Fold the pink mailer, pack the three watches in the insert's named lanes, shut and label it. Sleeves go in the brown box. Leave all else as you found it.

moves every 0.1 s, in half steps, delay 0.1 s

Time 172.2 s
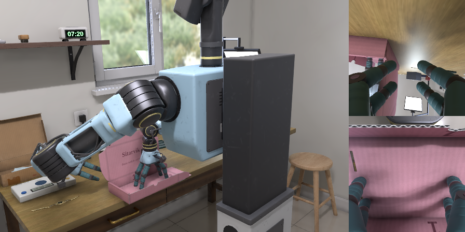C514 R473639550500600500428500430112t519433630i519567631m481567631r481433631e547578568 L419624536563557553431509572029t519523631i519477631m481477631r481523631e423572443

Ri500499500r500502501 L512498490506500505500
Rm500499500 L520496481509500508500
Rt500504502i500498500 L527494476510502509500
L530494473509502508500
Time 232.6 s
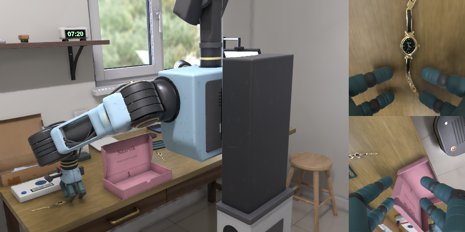C514 R497583573478597503523508403039t519472631i519527631m481528631r481472631e583546584 L402643518500600499440500580033t519525609i519476609m481476609r481524609e419564447

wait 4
L499498499
hold
hold
hold
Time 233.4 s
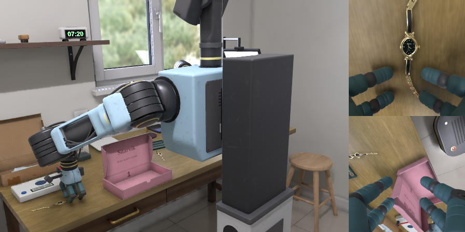C514 R497582573478597503523508403039t519472631i519527631m481528631r481472631e583546584 L402643518500600499439500580033t519525609i519476609m481475609r481524609e419564447

hold
L501502499
L501506499
L501510499
L501510499
L501510499
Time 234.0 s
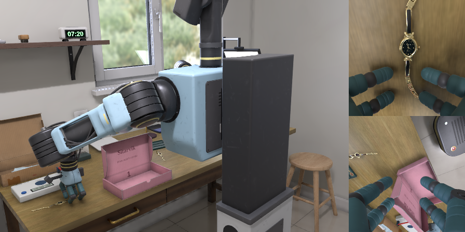C514 R497582573478597503523508403039t519472631i519527631m481528631r481472631e583546584 L402644518500600499439500580033t519525609i519476609m481475609r481524609e419565447

L501498499
hold
L501498499
hold
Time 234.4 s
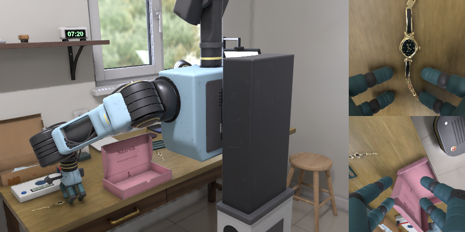C514 R497583573478597503523508403039t519472631i519527631m481528631r481472631e583546584 L402645518500600500439500580033t519525609i519476609m481476609r481524609e419565447

hold
hold
Lt500496500i500504500m500504500r500496500
Lt500495500i500505500m500505500r500495500
Lt500495500m500505500r500495500
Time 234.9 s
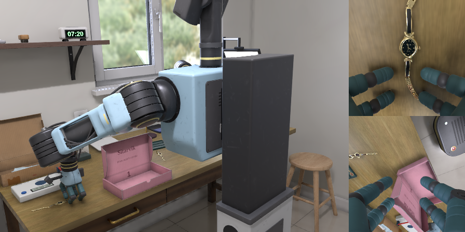C514 R497582573478597503523508403039t519472631i519527631m481528631r481472631e583546584 L402645518500600500439500580029t519523609i519477609m481477609r481523609e419565447

Lt500495500i500505500m500505500r500495500
Lt500495500i500505500m500505500r500495500
Lt500495500i500505500m500505500r500495500
Lt500495500i500505500m500505500r500495500
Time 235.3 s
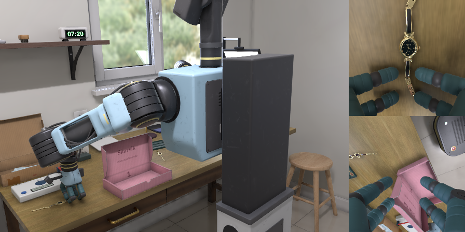C514 R497582573478597503523508403039t519472631i519527631m481528631r481472631e583546584 L402645518500600499439500580016t519516609i519484609m481483609r481516609e419565447

Lt500495500i500505500m500505500r500495500
Lt500495500i500505500m500505500r500495500
Lt500495500i500505500m500505500r500495500
Lt500495500i500505500m500505500r500495500
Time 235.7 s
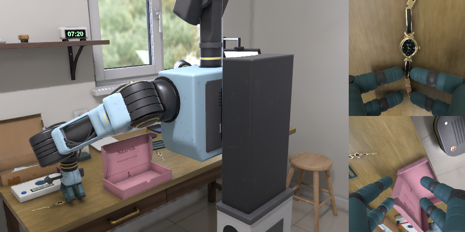C514 R497582573478597503523508403039t519472631i519527631m481528631r481472631e583546584 L402645518500600499439500580006t519511609i519488609m481488609r481511609e419565447

Lt500495500i500505500m500505500r500495500
Lt500500501i500500501m500505500r500495500
L501500499t500500499i500501500m500500499r500500499
L501502499t500499498i500503497m500502498r500498498
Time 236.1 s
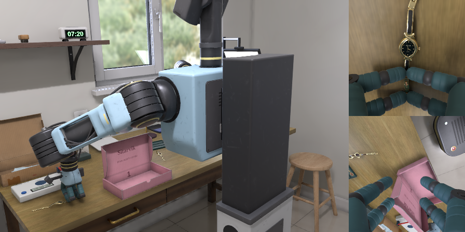C514 R497582573478597503523508403039t519472631i519527631m481528631r481472631e583546584 L402644518500600499439500580000t519508609i519491609m481493609r481507609e419565447

Lt500497498i500504497m500502497r500498497
Lm500503498r500497498
hold
hold
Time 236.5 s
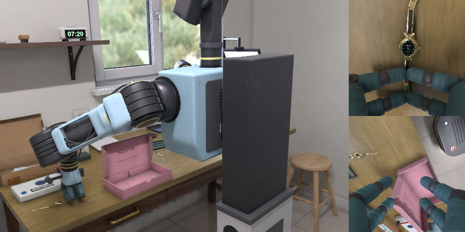C514 R497582573478597503523508403039t519472631i519527631m481528631r481472631e583546584 L402645518500600499439500580000t519506608i519492608m481493608r481507608e419565447

hold
hold
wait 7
L501492499
L501484499
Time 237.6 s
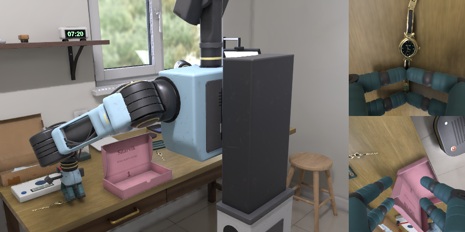C514 R497582573478597503523508403039t519472631i519527631m481528631r481472631e583546584 L402645518500600499439500580000t519506608i519492608m481493608r481507608e419565448

L500478497
L500472497t500498499i500504498m500504498r500496498
L495462493t500497498i500505497m500504497r500496497
L490448491r500495497
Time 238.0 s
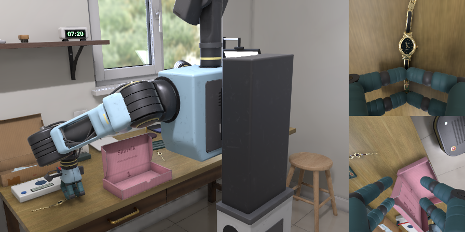C514 R497583573478597503523508403039t519472631i519527631m481528631r481472631e583546584 L402642518500600500440500580000t519506608i519493608m481493608r481507608e418564447

L485432486
L482420484
L481412482m500505497
L481410482
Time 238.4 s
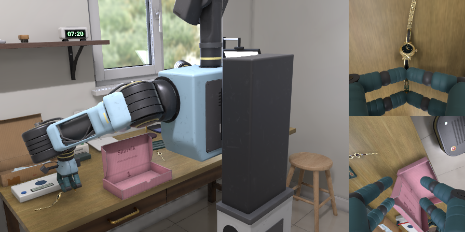C514 R497582573478597503523508403039t519472631i519527631m481528631r481472631e583546584 L399632516500600500439500580000t519506608i519493608m481493608r481506608e416560443

L482410484
L484414485
L485424486
L491436489
